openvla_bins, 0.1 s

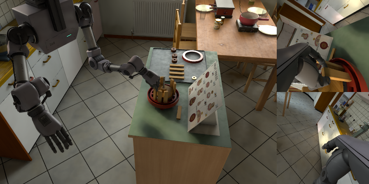R -326 188 915, 3 74 67, 78 40 -47, 96, tips 15 -12 123, 26 105 124, 5 106 125, -16 106 122, -40 102 103. L 112 -25 1470, 36 55 75, -69 -39 61, 12, tips 15 -27 125, 22 -63 126, 5 -44 66, -12 -42 59, -27 -39 53. Base. Camera 1929, -3 -74 -67

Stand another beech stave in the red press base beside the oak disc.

128 128 128 128 128 128 255 128 128 128 128 128 128 128 128 128 128 128 128 128 128 128 128 128 128 128 128 128 0 128 128 128 128 128 128 128 128 128 128 128 128 128 128 128 128 128 128
